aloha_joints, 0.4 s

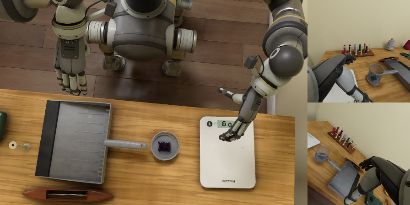R joints 124 40 -79 129 -105 98 -94, 523 -70 331, 0 0 -100, 100 0 0, 81, tips 13 -10 103, 18 89 104, 3 90 105, -11 90 102, -24 88 86. L joints 28 48 11 121 73 -72 42, 571 261 212, 8 -68 -72, -100 -9 -3, 81, tips 13 22 97, 18 -102 95, 3 -104 96, -11 -105 93, -24 -100 76. Torso joints 198. Camera 714 98 1022, -19 -1 -98, -9 100 1
[0.483, 0.831, 0.187, 2.113, 1.273, -1.260, 0.739, 1.00, 0.013, 0.022, 0.097, 0.018, -0.102, 0.095, 0.003, -0.104, 0.096, -0.011, -0.105, 0.093, -0.024, -0.100, 0.076, 2.162, 0.694, -1.374, 2.248, -1.831, 1.712, -1.633, 1.00, 0.013, -0.010, 0.103, 0.018, 0.089, 0.104, 0.003, 0.090, 0.105, -0.011, 0.090, 0.102, -0.024, 0.088, 0.086, 0.198]

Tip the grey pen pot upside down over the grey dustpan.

[0.491, 0.549, 0.120, 1.858, 1.359, -1.028, 0.595, 1.00, 0.012, 0.026, 0.094, 0.018, -0.104, 0.094, 0.003, -0.105, 0.096, -0.011, -0.105, 0.093, -0.025, -0.101, 0.075, 2.161, 0.694, -1.374, 2.248, -1.831, 1.711, -1.634, 1.00, 0.013, -0.010, 0.103, 0.018, 0.089, 0.104, 0.003, 0.090, 0.105, -0.011, 0.090, 0.102, -0.024, 0.088, 0.086, 0.198]
